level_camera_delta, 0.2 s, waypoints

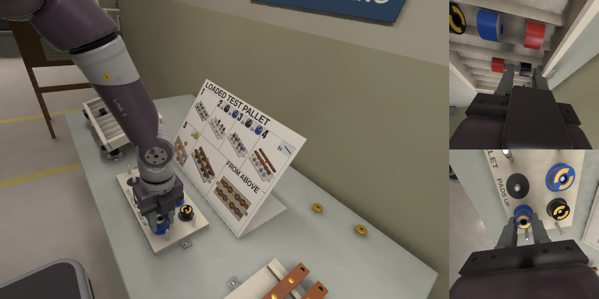R -101 466 343, 0 100 0, 80 0 59, 32. L -300 384 792, 41 90 -14, 77 -27 57, 40. Base. Camera 514, 7 57 82, 99 -11 0

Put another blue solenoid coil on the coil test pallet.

R501510499500500500490 L502503500500500500500 B500500500
